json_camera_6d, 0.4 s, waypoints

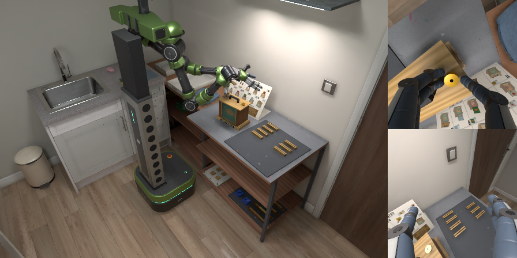R 401 -301 1754, 88 34 32, 4 63 -78, 126, tips 0 -75 146, 12 74 147, -12 74 147. L 244 -266 2103, 4 78 62, -4 -62 78, 29, tips 0 24 145, 12 -23 146, -12 -22 147. Base. Camera 1331, -4 -78 -63
{"right": {"position": [0.401, -0.301, 1.754], "rotation": [0.469, -0.700, -0.539, 0.041, 0.626, -0.779], "gripper": 0.126, "thumb": [0.000, -0.075, 0.146], "index": [0.012, 0.074, 0.147], "middle": [-0.012, 0.074, 0.147]}, "left": {"position": [0.244, -0.266, 2.103], "rotation": [-0.998, 0.059, -0.010, -0.044, -0.621, 0.782], "gripper": 0.029, "thumb": [0.000, 0.024, 0.145], "index": [0.012, -0.023, 0.146], "middle": [-0.012, -0.022, 0.147]}, "base": [0.000, 0.000, 0.000]}

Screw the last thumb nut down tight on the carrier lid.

{"right": {"position": [0.400, -0.302, 1.754], "rotation": [0.469, -0.700, -0.539, 0.041, 0.627, -0.778], "gripper": 0.126, "thumb": [0.000, -0.075, 0.146], "index": [0.012, 0.074, 0.147], "middle": [-0.012, 0.074, 0.147]}, "left": {"position": [0.243, -0.267, 2.104], "rotation": [-0.997, 0.076, -0.033, -0.073, -0.620, 0.781], "gripper": 0.025, "thumb": [0.000, 0.021, 0.145], "index": [0.012, -0.020, 0.146], "middle": [-0.012, -0.018, 0.146]}, "base": [0.000, 0.000, 0.000]}
